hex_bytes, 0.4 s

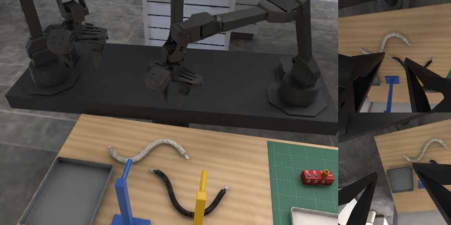R -232 449 667, -2 100 0, 99 2 -11, 66. L 7 546 626, -8 99 -8, 86 3 -51, 38. Camera 740, 0 68 73, 100 0 0

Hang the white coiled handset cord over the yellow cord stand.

8017F7805800800800000747617C0982672CA426C9
